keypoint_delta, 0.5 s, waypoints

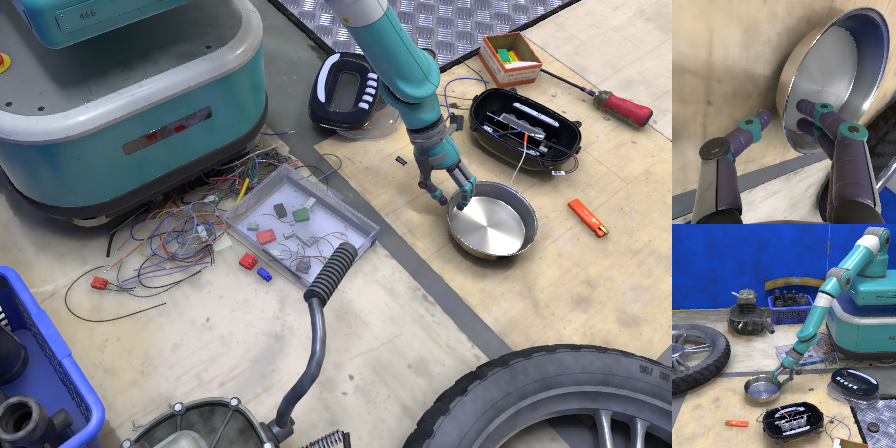R 241 724 551, 45 84 -31, 72 -54 -44, 21, tips 0 -18 122, 10 17 123, -10 18 123. Camera 760, 5 83 56, 100 -6 0

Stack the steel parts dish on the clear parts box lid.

R502504500506497496496504503t500504500i500496500m500497500
